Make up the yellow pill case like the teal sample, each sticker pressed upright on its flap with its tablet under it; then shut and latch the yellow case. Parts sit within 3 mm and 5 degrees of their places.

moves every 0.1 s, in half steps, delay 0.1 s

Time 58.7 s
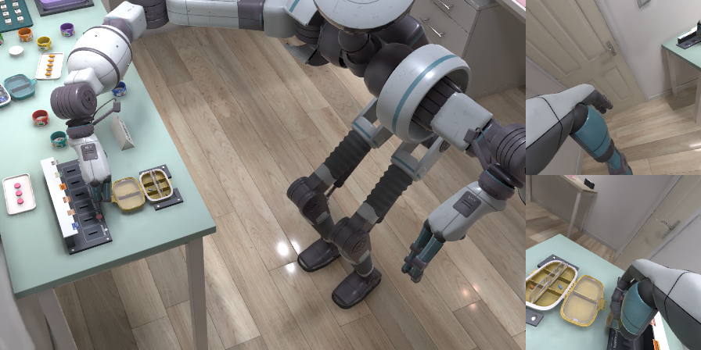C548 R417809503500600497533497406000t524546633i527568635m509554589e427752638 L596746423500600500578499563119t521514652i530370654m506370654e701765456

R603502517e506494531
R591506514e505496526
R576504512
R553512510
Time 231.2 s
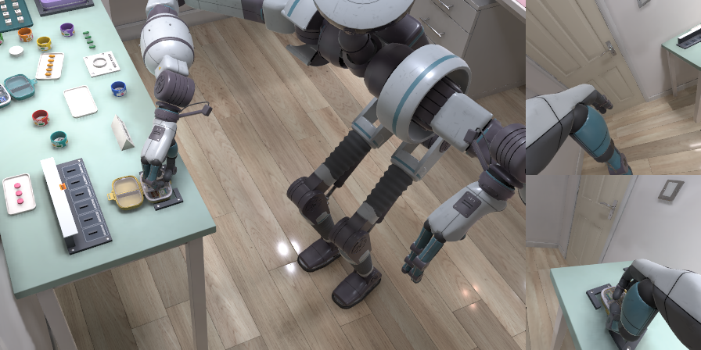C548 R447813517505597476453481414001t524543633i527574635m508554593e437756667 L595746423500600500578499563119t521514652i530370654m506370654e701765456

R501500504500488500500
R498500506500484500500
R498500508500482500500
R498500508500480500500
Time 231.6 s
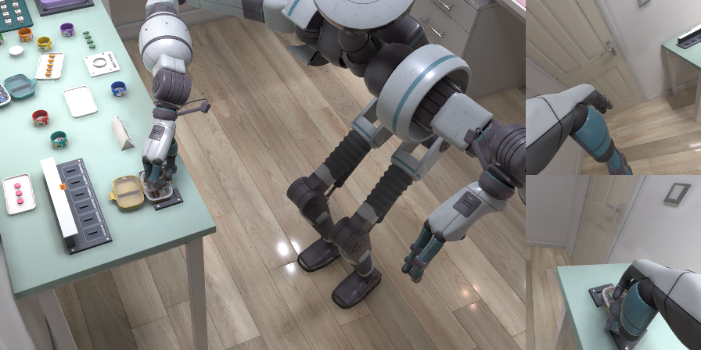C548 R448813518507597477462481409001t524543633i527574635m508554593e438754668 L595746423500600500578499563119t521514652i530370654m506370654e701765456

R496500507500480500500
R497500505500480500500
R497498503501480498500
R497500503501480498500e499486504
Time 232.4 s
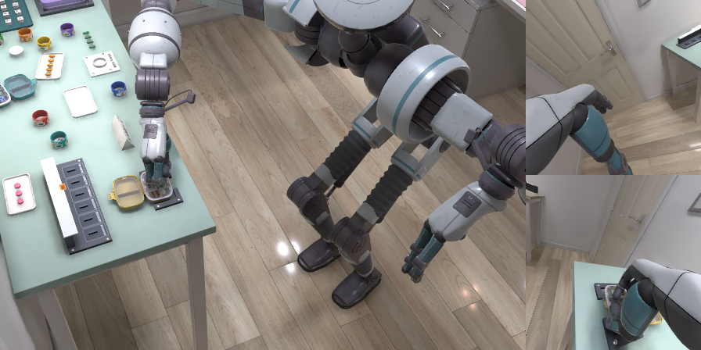C548 R447813520514597480490482402001t524543633i527574635m508554593e438751670 L595746423500600500578499563119t521514652i530370654m506370654e701765456

R496500501500480500500
R497500503501480498500
R497500503501480498500
R497500503500480500500
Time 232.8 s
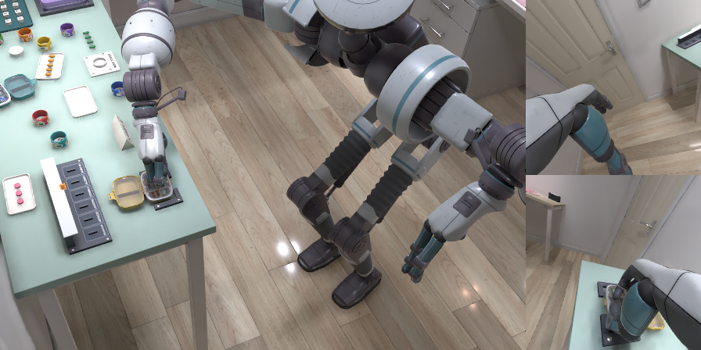C548 R446813521517597483504482402001t524543633i527574635m508554593e438752668 L595746423500600500578499563119t521514652i530370654m506370654e701765456

R496500501500480500500
R496500501500480500500
R496500501500482500500e493500486
R498500501500480500500
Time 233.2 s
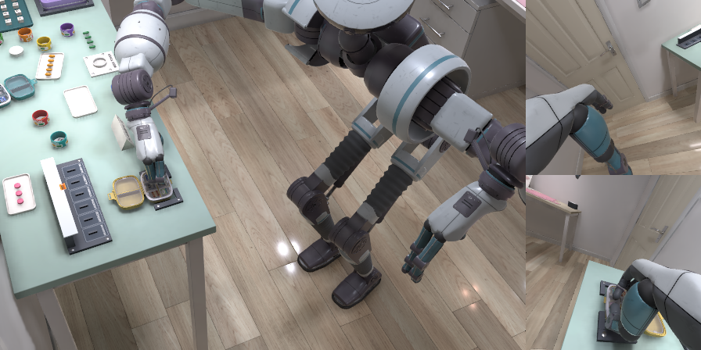C548 R445813521519597485518481403001t524543633i527574635m508554593e437753666 L595746423500600500578499563119t521514652i530370654m506370654e701765456

R496498501500480500500
R496500501501480498500
R496500501500480500500
R498502501502480501500
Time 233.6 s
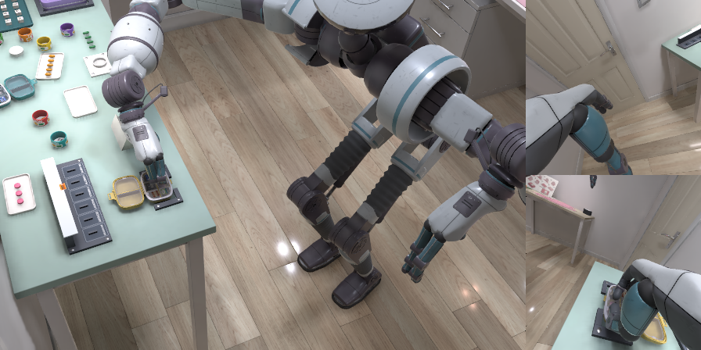C548 R445813522521597487531481407001t524543633i527574635m508554593e435754663 L595746423500600500578499563119t521514652i530370654m506370654e701765456

R496500499502480501500
R496500499500480500500
R496502501500482500500
R498500501500488500500
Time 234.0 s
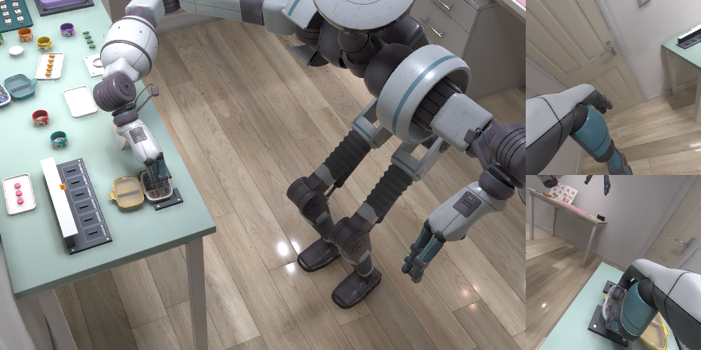C548 R444813522522597490544481412001t524543633i527574635m508554593e434756659 L595746423500600500578499563119t521514652i530370654m506370654e701765456

R498498499500492500500
hold
hold
hold
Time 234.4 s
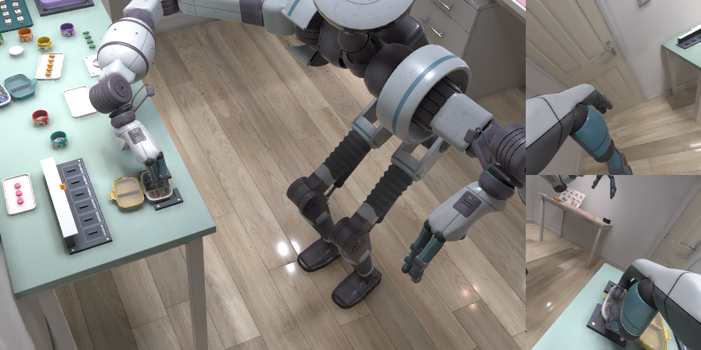C548 R444813522523597491547481414001t524543633i527574635m508554593e433756658 L595746423500600500578499563119t521514652i530370654m506370654e701765456

hold
hold
hold
hold
R500500500502506501500
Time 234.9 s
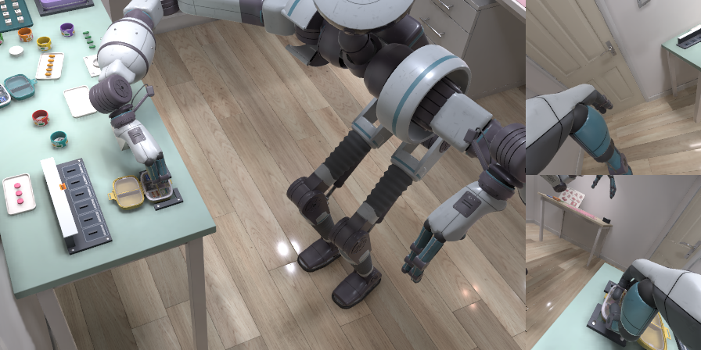C548 R444813522523597491547481414001t524543633i527574635m508554593e433756658 L595746423500600500578499563119t521514652i530370654m506370654e701765456

R501500498502510501500
R502500499502516501500e503484511
R502500499502518501500
R503498497504520501500
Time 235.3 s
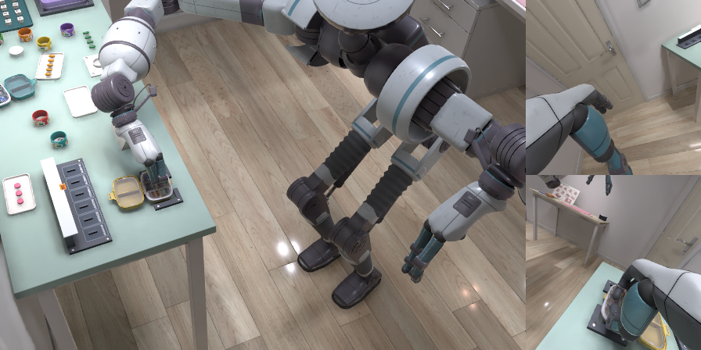C548 R444813522521597491540483410001t524543633i527574635m508554593e434754660 L595746423500600500578499563119t521514652i530370654m506370654e701765456

R503500497504520501500
R503500497504520501500
R501500498504522501500
R502498499502522501500
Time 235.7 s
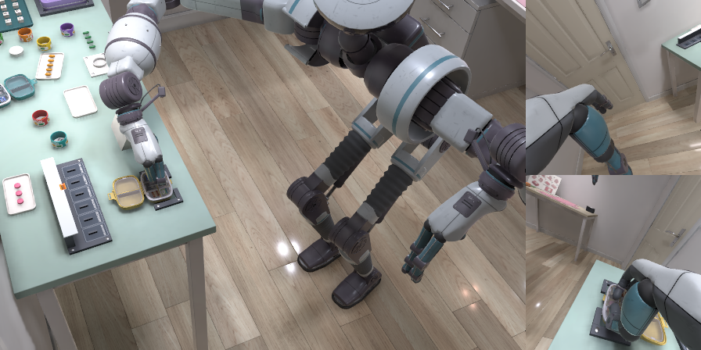C548 R444813521520598491527486405001t524543633i527574635m508554593e435752662 L595746423500600500578499563119t521514652i530370654m506370654e701765456

R502498499502520501500
R503500497504520501500
R501500496503520503500
R501500496501520502500
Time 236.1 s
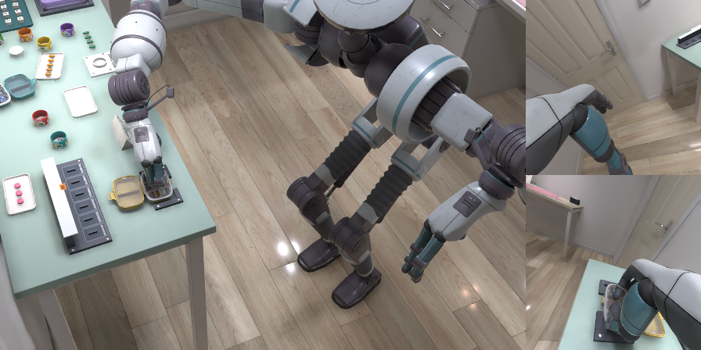C548 R445813520518598491512488401001t524543633i527574635m508554593e435751663 L595746423500600500578499563119t521514652i530370654m506370654e701765456

R501500498500520500500
R501500498500520500500
R501500498500520500500
R501500496500520500500
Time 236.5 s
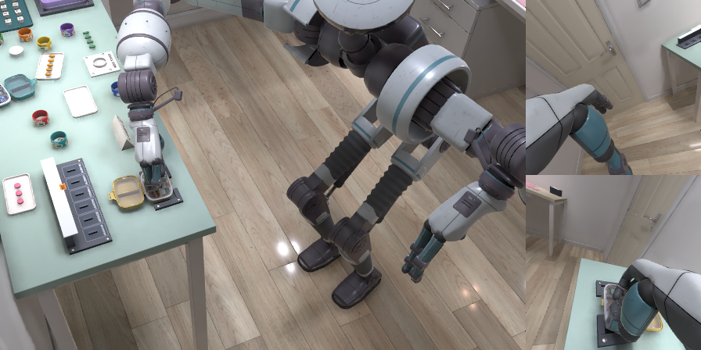C548 R445813520516598489498489401001t524543633i527574635m508554593e436750665 L595746423500600500578499563119t521514652i530370654m506370654e701765456

R503500497500522500500e502492507
R501500498499522502500
R501498498499520502500
R501500498500520500500
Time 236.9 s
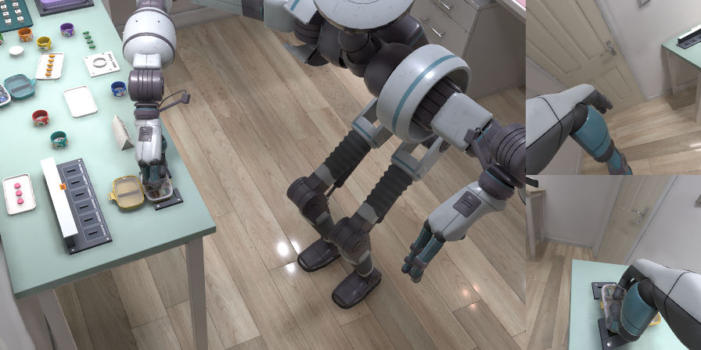C548 R445813519514598486483489402001t524543633i527574635m508554593e436749666 L595746423500600500578499563119t521514652i530370654m506370654e701765456

R501500496500520500500
R501502496500520500500
R501502498500520500500
R501500498500520500500
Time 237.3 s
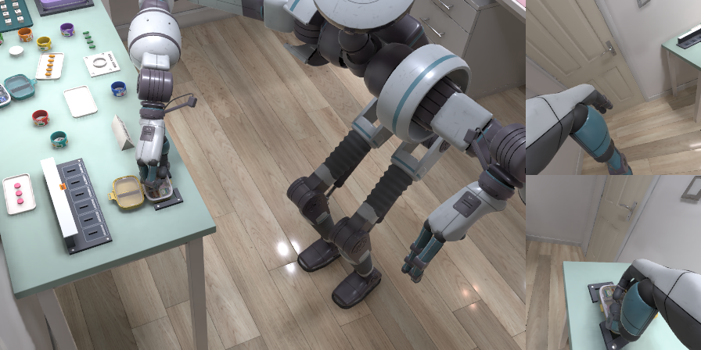C548 R445813518512598484469489406001t524543633i527574635m508554593e436750666 L595746423500600500578499563119t521514652i530370654m506370654e701765456

R499498496499522502500
R499498496499522502500
R501502496500520500500
R501502498500520500500
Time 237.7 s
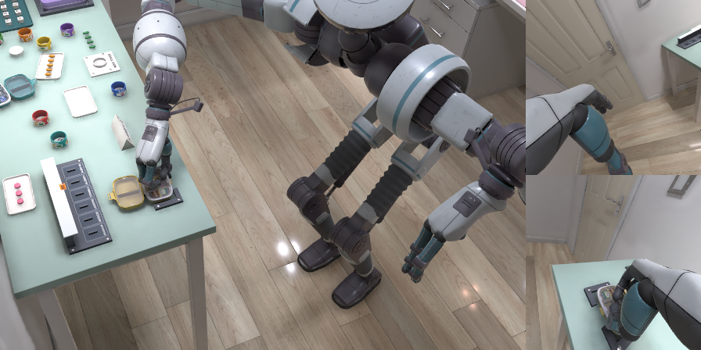C548 R445812517509598482455488411001t524543633i527574635m508554593e436752665 L595746423500600500578499563119t521514652i530370654m506370654e701765456

R499500498500520500500e495500486
R499498498500522500500
R499500496500520500500
R503502497502518501500
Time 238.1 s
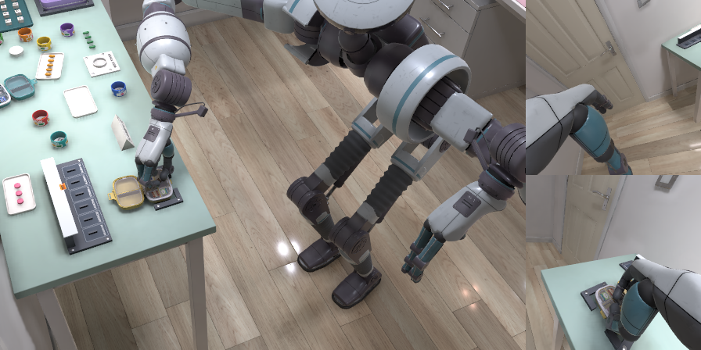C548 R444812517507598481443488419001t524543633i527574635m508554593e435752662 L595746423500600500578499563119t521514652i530370654m506370654e701765456

R505500497501514502500
R505498497499508502500
hold
hold
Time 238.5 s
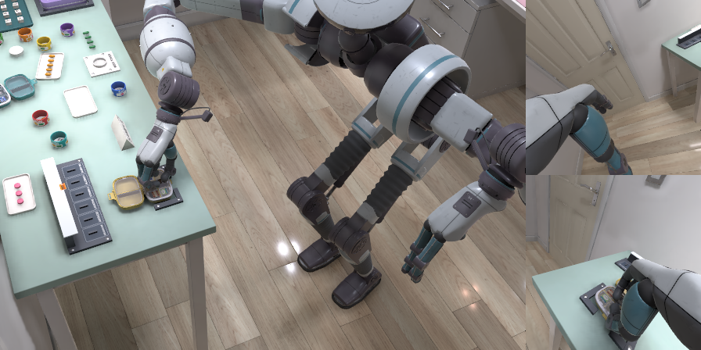C548 R445812516505598481436488424001t524543633i527574635m508554593e434753660 L595746423500600500578499563119t521514652i530370654m506370654e701765456

hold
hold
hold
hold
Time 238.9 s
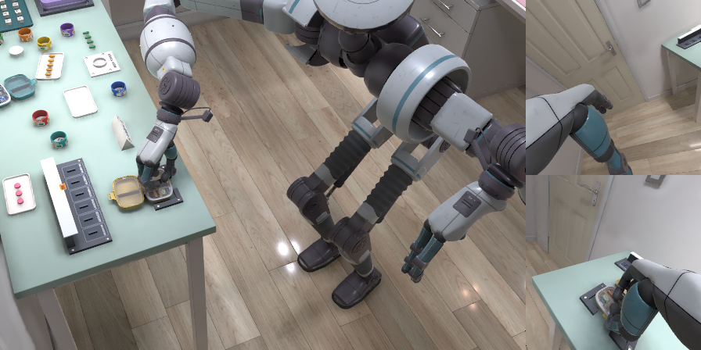C548 R445812516505598481436488424001t524543633i527574635m508554593e434753660 L595746423500600500578499563119t521514652i530370654m506370654e701765456

hold
R513500497500504500500
R524500496
R522500495
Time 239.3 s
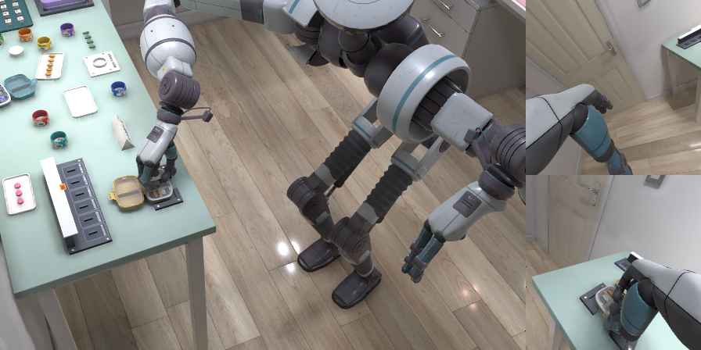C548 R446812516504598480435488425001t524543633i527574635m508554593e434754659 L595746423500600500578499563119t521514652i530370654m506370654e701765456

R510500501500498500500
R503500503501490498500
R500500506501484498500
R498500506500480500500
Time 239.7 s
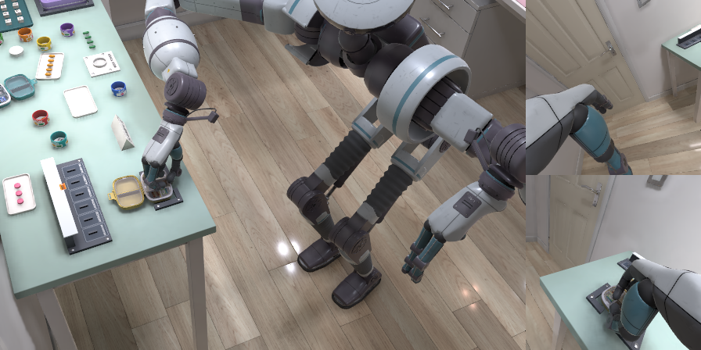C548 R449812516506598481438488422001t524543633i527574635m508554593e434753660 L595746423500600500578499563119t521514652i530370654m506370654e701765456

R500500508500478500500
R500500508500480500500e507486520
R500500506500480500500
R499498504500480500500
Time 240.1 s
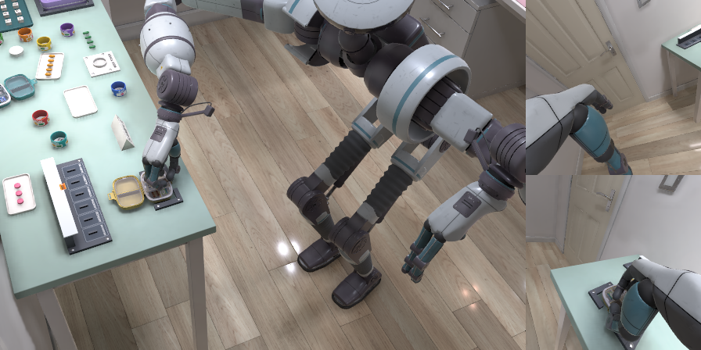C548 R449813518508598482450488414001t524543633i527574635m508554593e435751664 L595746423500600500578499563119t521514652i530370654m506370654e701765456

R497500505500480500500
R497500505500480500500
R497500505500480500500
R497498503499478498500
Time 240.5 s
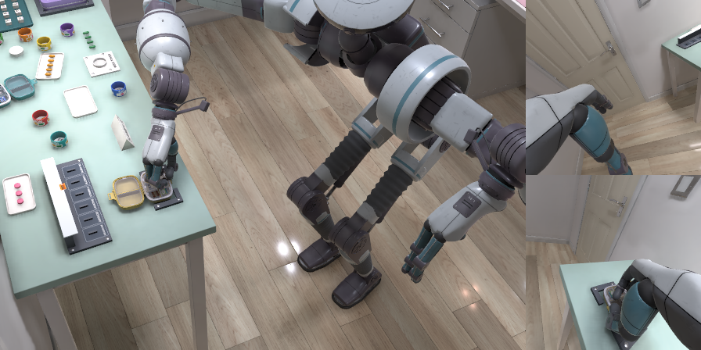C548 R448813519510598484463488408001t524543633i527574635m508554593e436750666 L595746423500600500578499563119t521514652i530370654m506370654e701765456

R499500504501478498500
R497500505500480500500
R497502503500480500500
R497500503500480500500
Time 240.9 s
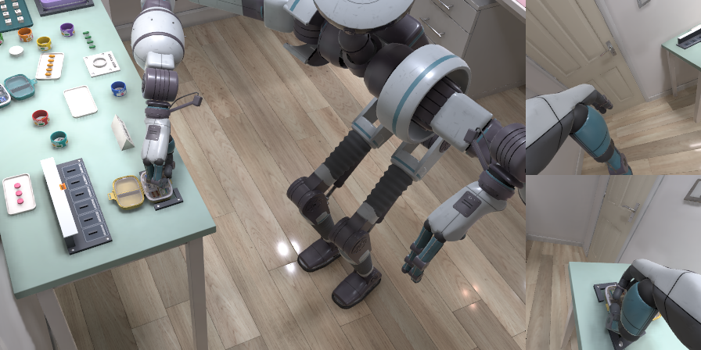C548 R448812520512598485477488403001t524543633i527574635m508554593e437749667 L595746423500600500578499563119t521514652i530370654m506370654e701765456

R498500501500480500500
R498500501500480500500e497492495
R495500503501480498500
R495498503501480498500
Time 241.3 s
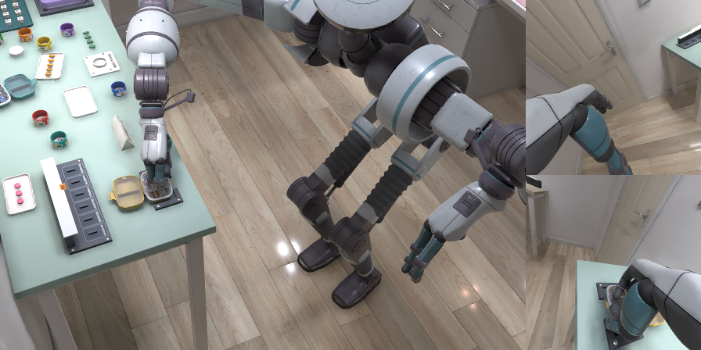C548 R447813520514598487491488401001t524543633i527574635m508554593e436748666 L595746423500600500578499563119t521514652i530370654m506370654e701765456

R497500503500480500500
R498502501500480500500
R498502501500480500500
R496500501500486500500
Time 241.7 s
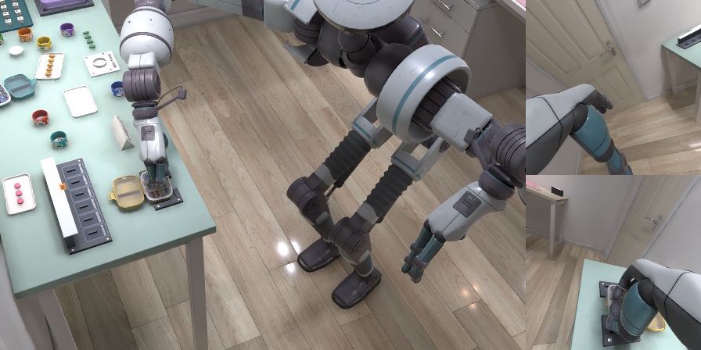C548 R447813521516598489505488401001t524543633i527574635m508554593e436749665 L595746423500600500578499563119t521514652i530370654m506370654e701765456

R498500501500492500500
hold
R500500500501498498500
hold
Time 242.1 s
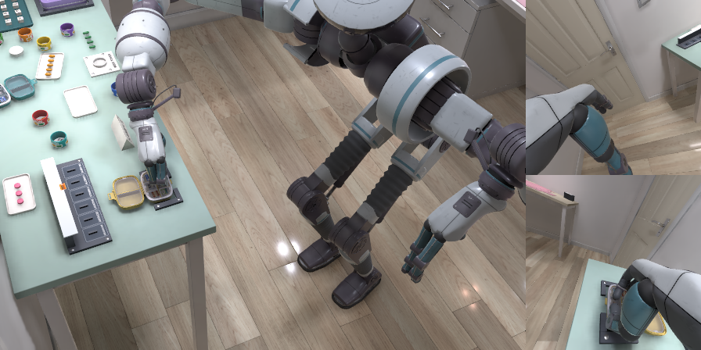C548 R447813521517598490511488401001t524543633i527574635m508554593e436749664 L595746423500600500578499563119t521514652i530370654m506370654e701765456

R500500500500500500500
hold
hold
hold
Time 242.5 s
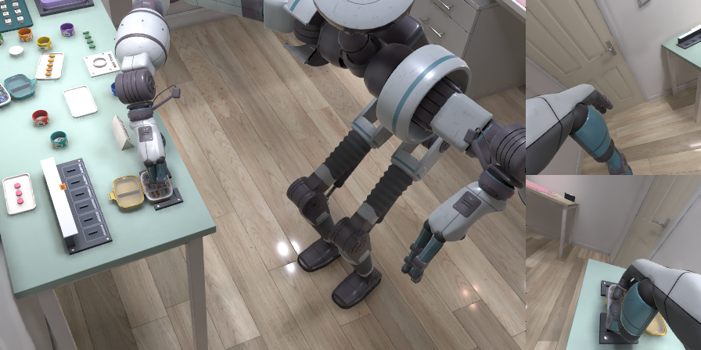C548 R447813521517598490511488401001t524543633i527574635m508554593e436749664 L595746423500600500578499563119t521514652i530370654m506370654e701765456

hold
R500500500500494500500
R500500500500490500500
R498500499500484500500
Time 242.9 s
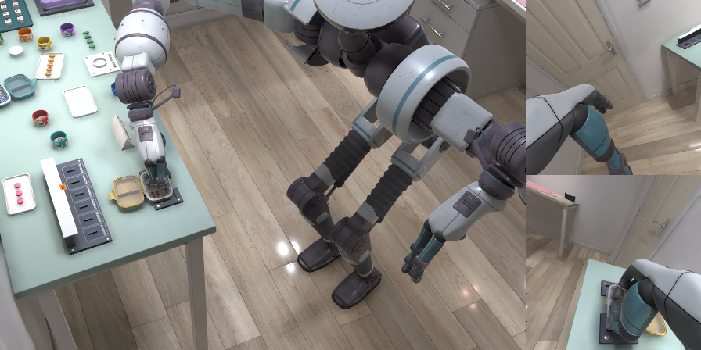C548 R447813521517598491514488402001t524543633i527574635m508554593e435750664 L595746423500600500578499563119t521514652i530370654m506370654e701765456

R498500501500482500500
R498500501500480500500e494500484
R498500501500478500500
R498498501500478500500
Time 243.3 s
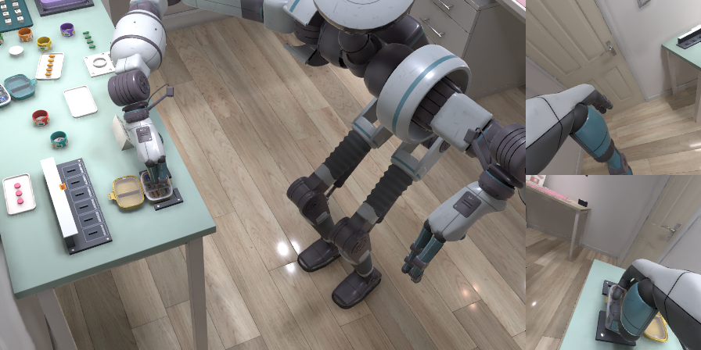C548 R446813521518598493526488404001t524543633i527574635m508554593e434750661 L595746423500600500578499563119t521514652i530370654m506370654e701765456

R498502501502480501500
R498500501500480500500
R498500501500478500500
R498500501500478500500
